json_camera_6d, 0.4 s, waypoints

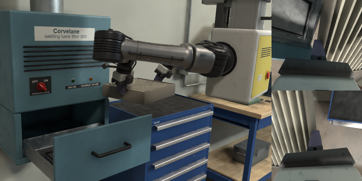R 115 -46 1570, -50 81 32, 52 -2 86, 0. L -69 1 1325, -15 86 48, 62 -30 73, 0. Base. Camera 550, 4 -97 -22
{"right": {"position": [0.115, -0.046, 1.570], "rotation": [-0.698, -0.591, 0.405, 0.517, -0.023, 0.856], "gripper": 0.000}, "left": {"position": [-0.069, 0.001, 1.325], "rotation": [-0.771, -0.410, 0.488, 0.618, -0.296, 0.728], "gripper": 0.000}, "base": [0.000, 0.000, 0.000]}

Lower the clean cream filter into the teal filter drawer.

{"right": {"position": [0.112, -0.047, 1.566], "rotation": [-0.696, -0.594, 0.404, 0.510, -0.012, 0.860], "gripper": 0.000}, "left": {"position": [-0.065, -0.001, 1.329], "rotation": [-0.769, -0.412, 0.488, 0.622, -0.308, 0.720], "gripper": 0.000}, "base": [0.003, 0.009, 0.006]}
